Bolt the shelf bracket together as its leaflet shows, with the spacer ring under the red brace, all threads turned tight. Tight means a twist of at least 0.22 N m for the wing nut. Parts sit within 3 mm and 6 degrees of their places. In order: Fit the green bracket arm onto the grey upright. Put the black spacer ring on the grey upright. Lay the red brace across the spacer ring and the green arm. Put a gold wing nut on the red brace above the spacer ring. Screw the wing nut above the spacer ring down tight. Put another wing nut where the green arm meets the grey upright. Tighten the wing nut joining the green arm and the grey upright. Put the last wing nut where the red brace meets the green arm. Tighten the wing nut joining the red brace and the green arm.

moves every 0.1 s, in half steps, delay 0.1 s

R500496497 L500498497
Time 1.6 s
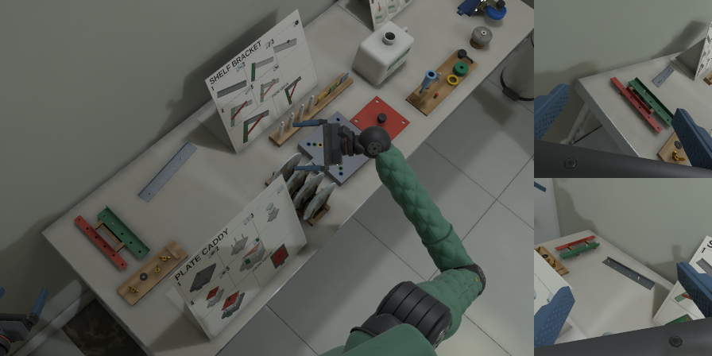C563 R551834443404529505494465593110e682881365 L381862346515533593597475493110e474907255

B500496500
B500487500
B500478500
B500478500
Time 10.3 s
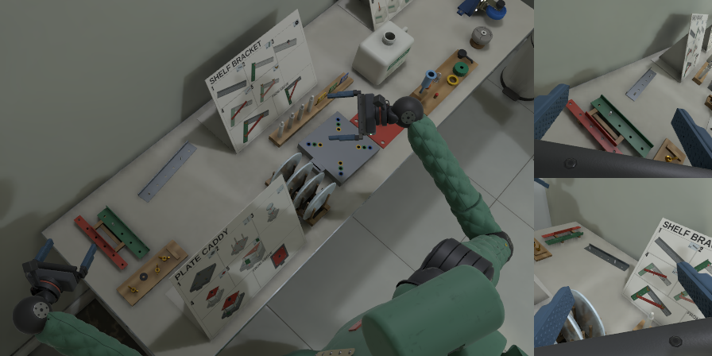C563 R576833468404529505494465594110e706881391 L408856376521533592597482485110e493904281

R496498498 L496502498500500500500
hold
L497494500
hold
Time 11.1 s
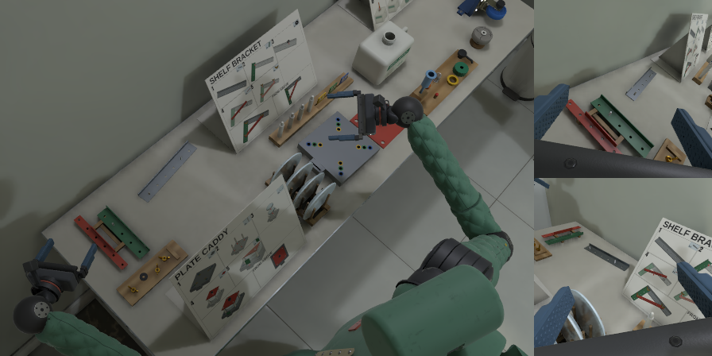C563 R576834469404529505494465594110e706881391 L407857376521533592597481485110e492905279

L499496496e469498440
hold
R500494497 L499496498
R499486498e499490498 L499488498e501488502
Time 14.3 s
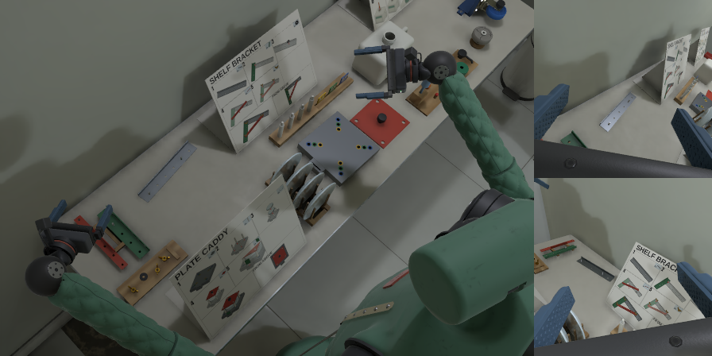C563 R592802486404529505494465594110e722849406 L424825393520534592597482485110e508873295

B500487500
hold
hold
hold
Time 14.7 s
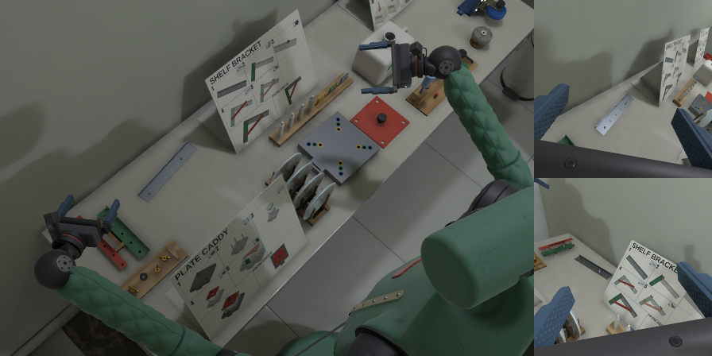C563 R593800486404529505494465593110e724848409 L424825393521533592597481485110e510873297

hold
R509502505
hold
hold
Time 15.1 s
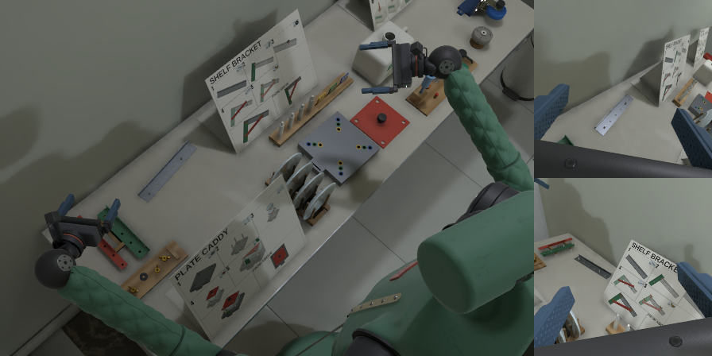C563 R594801488404529505494465594110e724849408 L425825395521533592597482485110e511873297

hold
R498496494 L500506497496502501460
L506514501488506501460
L511524504478510501460
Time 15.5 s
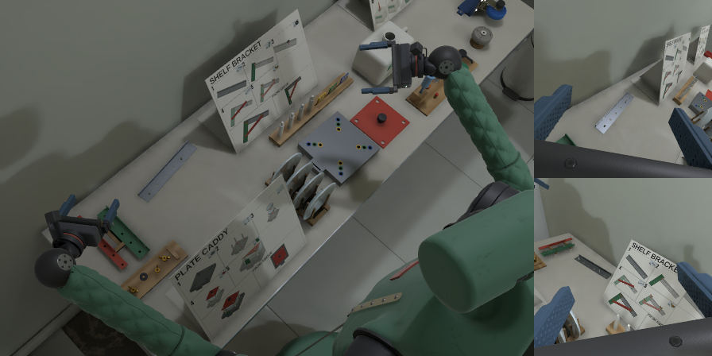C563 R593801487404529505494465594110e724849408 L426827395523539589597481483072e509872296

L515532506471514502460
L514538505467514500460
L514540505466516501465
L512540503466516501500
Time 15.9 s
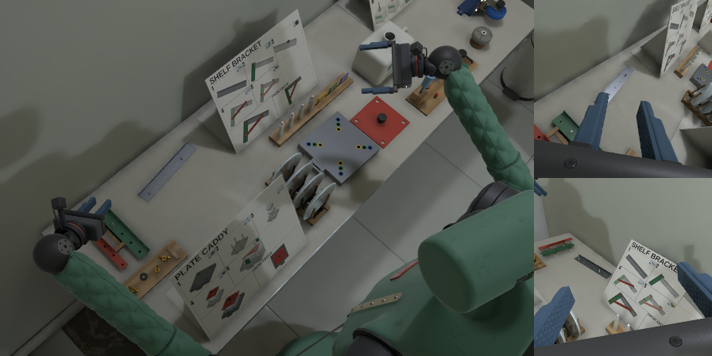C563 R594801487404529505494465594110e724849408 L428835397530556577595478479018e501869293

L514538502466516501500e441472480
L514538502464516502500e429464464
L511536501465516504500e422456461
L512538503467516503500e427454471
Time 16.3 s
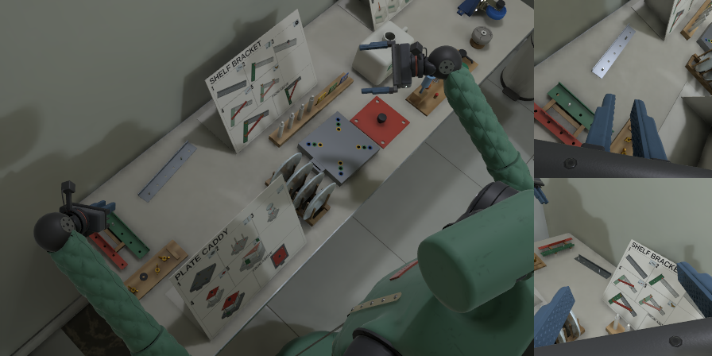C563 R594801487404529505494465594110e724849408 L431844398537574556593474474018e487862286

L514536502467514500500e430452481
L514536502466516501500e430446488
L511534501467516503500e432444497
L512534503467516503500e436444506
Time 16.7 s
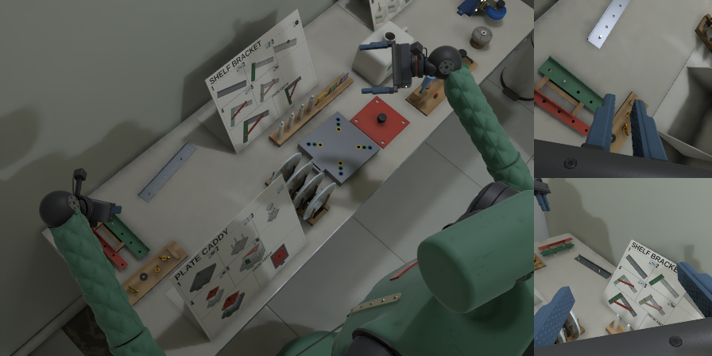C563 R594801487404529505494465594110e724849408 L434852399541586532590468470018e473852282

L511534501466514501500e441444515
L510532500466514501500e447442523
L511534501466516501500e452442532
L511532501467516503500e457444539
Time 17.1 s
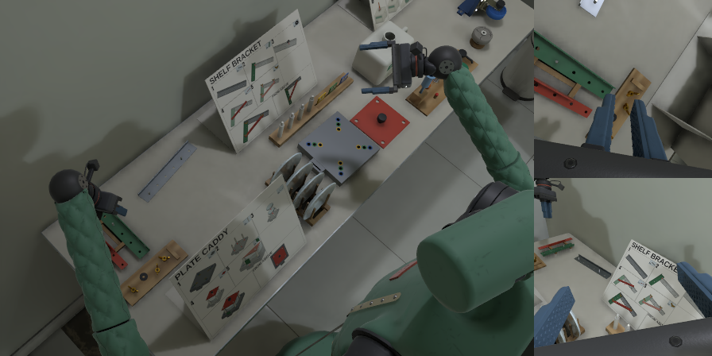C563 R594801487404529505494465594110e724849408 L436860400542591504587461470018e462840285

L511532501467516503500e461444545
L511530501466516501500e462438549
L511530501466514501500e459430552
L507528500471512502500e464434548
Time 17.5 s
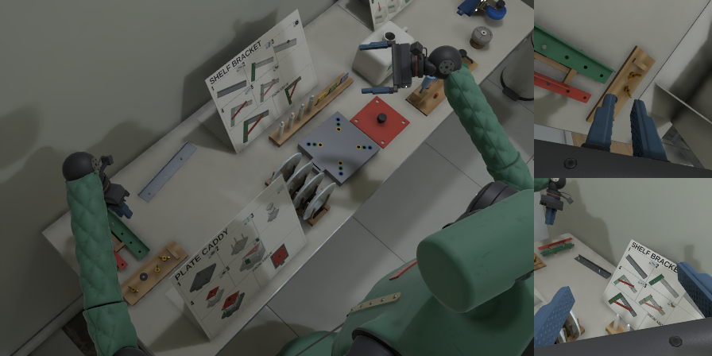C563 R594801487404529505494465594110e724849408 L439867401539589476584455471018e453828293

L503526498478510501500e473444544
L502526499488506501500e481456535
L502522499499508498500e483464521
L502512496516538485500e470440513
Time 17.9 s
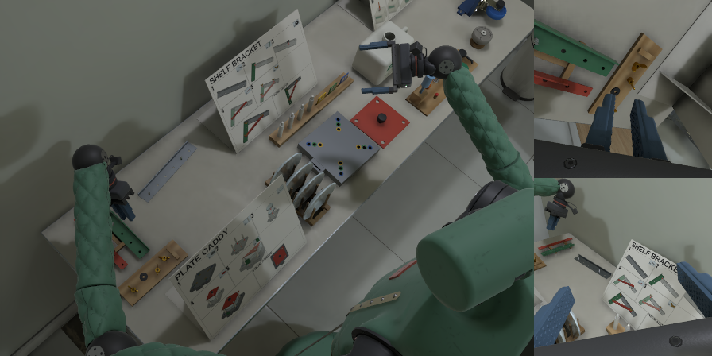C563 R594801487404529505494465594110e724849408 L439874401537586465581451467018e448818297

L500502497532570473500e455410514
L498496497539586465500e465422517
L499496498542592463500
L502496499541592461500
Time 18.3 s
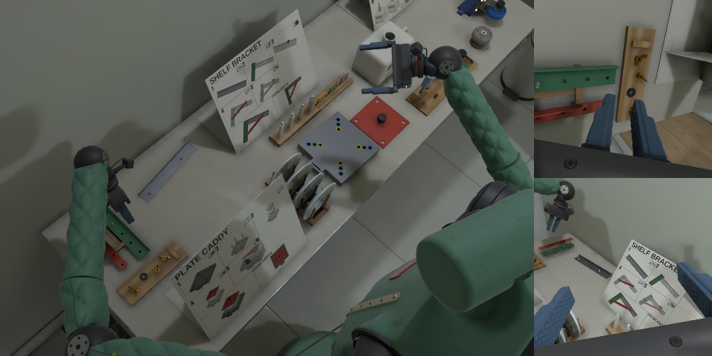C563 R594801487404529505494465594110e724849408 L439874401537586465538452421018e441804297

L500496497539590462500e502496516
L500498497540590464500
L499496498540592464500
L500498497539590465500
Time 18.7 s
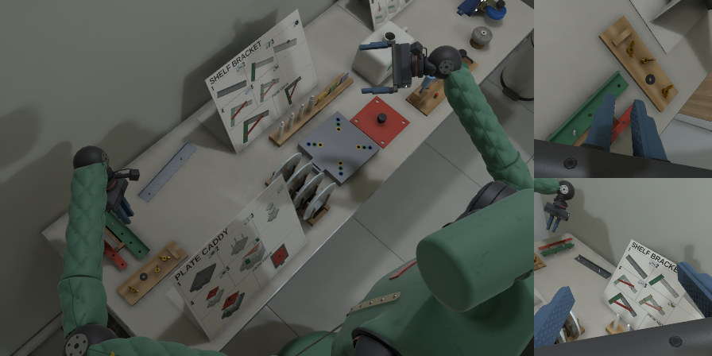C563 R594801487404529505494465594110e724849408 L439874401537586465459481411018e441804297

L500496497537584466500
L500498497523554477500
Le503496518
hold
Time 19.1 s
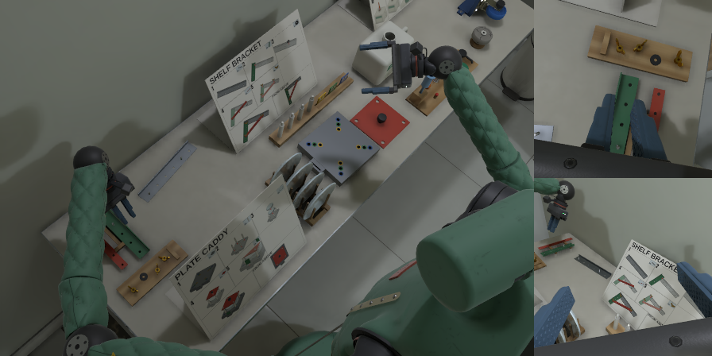C563 R594801487404529505494465594110e724849408 L439874401537586465432500427018e441804297

hold
L502498496500500500500
hold
Le499490516
Le490466520
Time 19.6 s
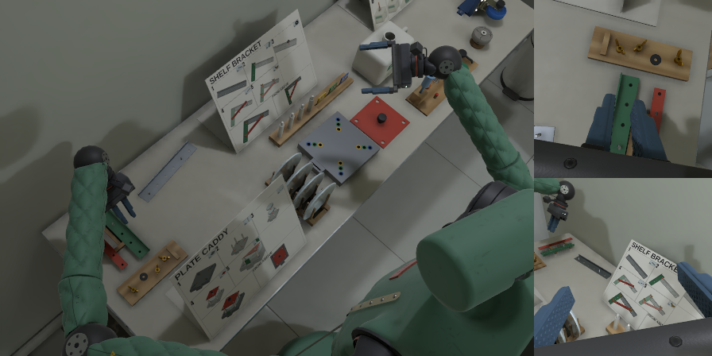C563 R594801487404529505494465594110e724849408 L439874401537586465432500427018e440802297

Le486450524
Le487444525
Le488444527
Le490444530
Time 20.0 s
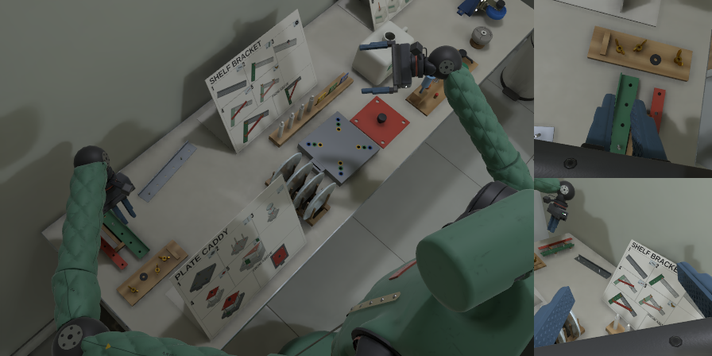C563 R594801487404529505494465594110e724849408 L439874401537586465432500427018e437790300

Le493448533
Le494442535
Le497446535
Le500448536
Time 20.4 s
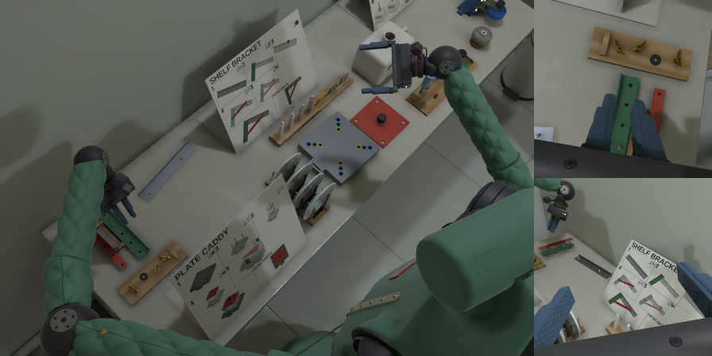C563 R594801487404529505494465594110e724849408 L439874401537586465432500427018e434778304

Le502450539
Le505460539
hold
hold
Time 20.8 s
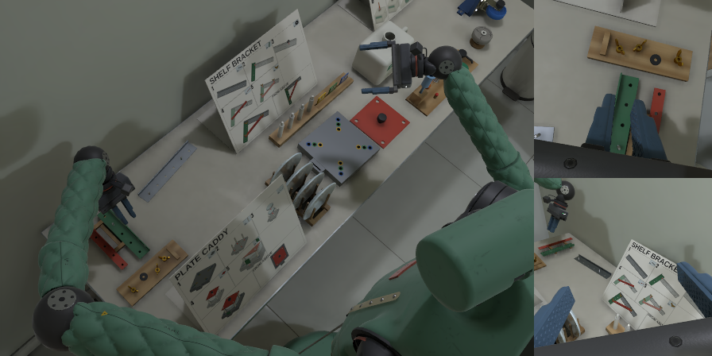C563 R594801487404529505494465594110e724849408 L439874401537586465432500427018e434768308

hold
hold
hold
L500510497
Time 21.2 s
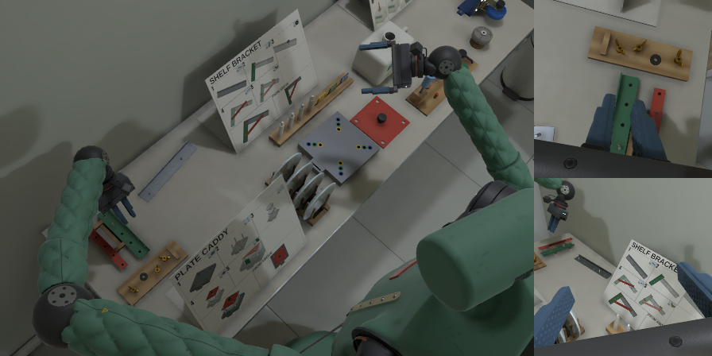C563 R594801487404529505494465594110e724849408 L439874401537586465432500427018e434768308

L500528497
L500554497
L502570499e520548535
L504578499e524550537
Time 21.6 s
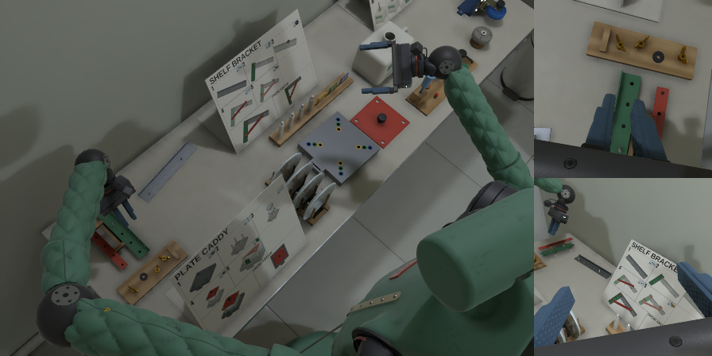C563 R594801487404529505494465594110e724849408 L439883401537586465432500427018e436775311

L503566500e523548533
L500546497503500500500e517538522
L500526497
L500510497
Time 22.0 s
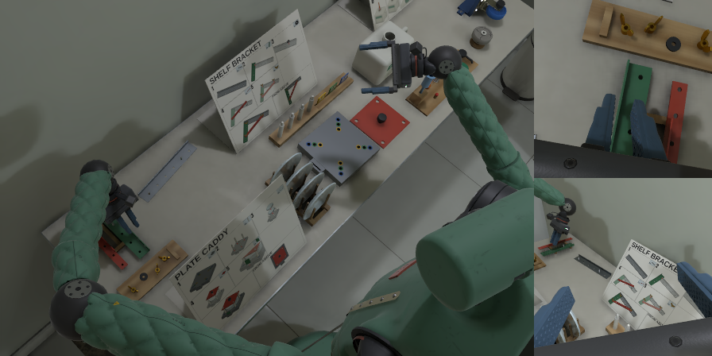C563 R594801487404529505494465594110e724849408 L439896402537586466432500427018e438781313

hold
L500498497
hold
hold
hold
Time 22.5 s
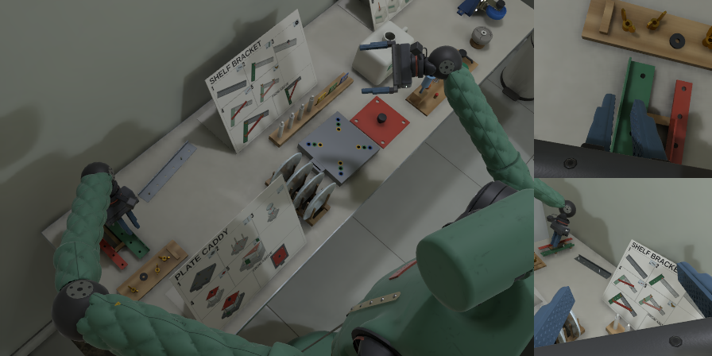C563 R594801487404529505494465594110e724849408 L440897402537586466432500427018e438782314

L500496497
L501494494
hold
hold
hold
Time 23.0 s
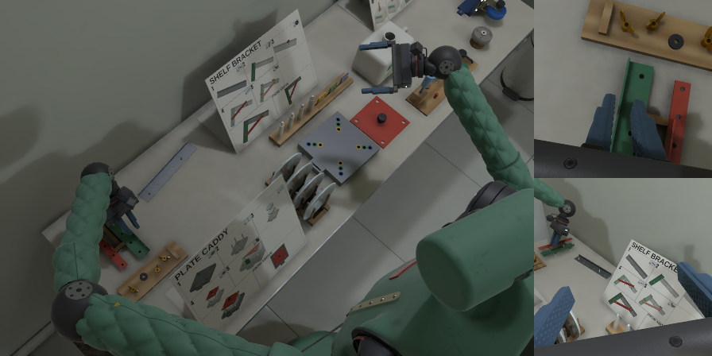C563 R594801487404529505494465594110e724849408 L440896401537586466432500427018e438781313

L502510499
L500524497
L500536497498502501500
L499538498
